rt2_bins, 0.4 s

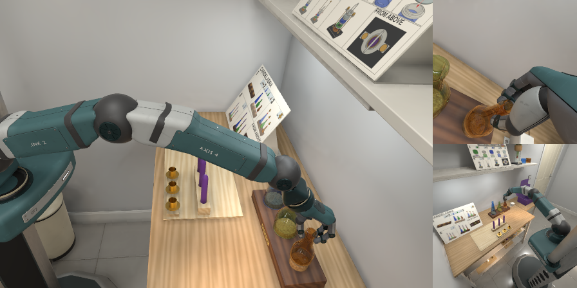R 830 82 158, -1 0 -100, 100 9 -1, 20, tips 15 29 124, 21 64 125, 4 64 125. Base. Camera 634 -458 793, -10 80 -59, 98 17 7

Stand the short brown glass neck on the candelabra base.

0 129 128 127 128 128 128 240 128 128 128 128 128 128 128 128 128 128 128 128
